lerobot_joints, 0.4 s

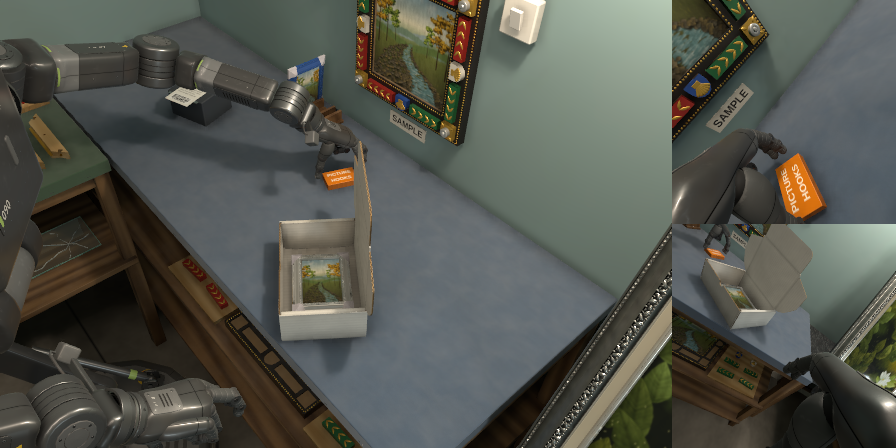R joints 20 109 -42 130 80 -18 13, 351 -357 152, 10 4 -99, 90 42 11, 96, tips 15 -12 123, 24 106 124, 6 106 125, -10 40 66, -22 39 59. L joints 67 41 -76 69 47 -53 48, 640 313 36, 1 0 -100, -98 -18 -1, 89, tips 15 6 125, 23 -98 126, 6 -99 125, -10 -40 66, -22 -39 60. Torso joints 305. Base. Camera 494 -769 928, 9 71 -70, 99 -13 0
{"right_j1.pos": 19.9, "right_j2.pos": 109.3, "right_j3.pos": -41.8, "right_j4.pos": 129.8, "right_j5.pos": 79.9, "right_j6.pos": -18.3, "right_j7.pos": 13.2, "right_grip.pos": 100, "right_thumb_x.pos": 15.0, "right_thumb_y.pos": -12.3, "right_thumb_z.pos": 122.8, "right_index_x.pos": 23.8, "right_index_y.pos": 105.8, "right_index_z.pos": 124.2, "right_middle_x.pos": 6.1, "right_middle_y.pos": 106.4, "right_middle_z.pos": 125.4, "right_ring_x.pos": -10.1, "right_ring_y.pos": 40.1, "right_ring_z.pos": 66.3, "right_little_x.pos": -21.6, "right_little_y.pos": 39.3, "right_little_z.pos": 59.4, "left_j1.pos": 67.3, "left_j2.pos": 41.2, "left_j3.pos": -75.9, "left_j4.pos": 68.6, "left_j5.pos": 46.7, "left_j6.pos": -52.8, "left_j7.pos": 47.7, "left_grip.pos": 93, "left_thumb_x.pos": 15.4, "left_thumb_y.pos": 5.6, "left_thumb_z.pos": 124.7, "left_index_x.pos": 23.3, "left_index_y.pos": -97.8, "left_index_z.pos": 125.6, "left_middle_x.pos": 6.4, "left_middle_y.pos": -99.0, "left_middle_z.pos": 125.3, "left_ring_x.pos": -10.2, "left_ring_y.pos": -39.9, "left_ring_z.pos": 66.2, "left_little_x.pos": -21.7, "left_little_y.pos": -39.0, "left_little_z.pos": 59.6, "t1.pos": 305.4, "forward.pos": 0.0, "left.pos": 0.0, "turn_left.pos": 0.0}

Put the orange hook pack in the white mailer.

{"right_j1.pos": 19.9, "right_j2.pos": 109.2, "right_j3.pos": -41.8, "right_j4.pos": 129.8, "right_j5.pos": 79.9, "right_j6.pos": -18.3, "right_j7.pos": 13.1, "right_grip.pos": 100, "right_thumb_x.pos": 15.0, "right_thumb_y.pos": -12.4, "right_thumb_z.pos": 122.8, "right_index_x.pos": 23.7, "right_index_y.pos": 105.7, "right_index_z.pos": 123.8, "right_middle_x.pos": 6.2, "right_middle_y.pos": 106.6, "right_middle_z.pos": 125.4, "right_ring_x.pos": -10.1, "right_ring_y.pos": 40.3, "right_ring_z.pos": 66.3, "right_little_x.pos": -21.3, "right_little_y.pos": 39.3, "right_little_z.pos": 59.4, "left_j1.pos": 65.7, "left_j2.pos": 39.7, "left_j3.pos": -76.4, "left_j4.pos": 65.5, "left_j5.pos": 45.6, "left_j6.pos": -49.9, "left_j7.pos": 47.8, "left_grip.pos": 79, "left_thumb_x.pos": 15.4, "left_thumb_y.pos": -1.4, "left_thumb_z.pos": 124.6, "left_index_x.pos": 23.3, "left_index_y.pos": -92.9, "left_index_z.pos": 125.6, "left_middle_x.pos": 6.4, "left_middle_y.pos": -90.8, "left_middle_z.pos": 125.3, "left_ring_x.pos": -10.5, "left_ring_y.pos": -39.9, "left_ring_z.pos": 65.7, "left_little_x.pos": -21.4, "left_little_y.pos": -39.1, "left_little_z.pos": 59.6, "t1.pos": 305.4, "forward.pos": 0.0, "left.pos": -0.2, "turn_left.pos": 0.0}
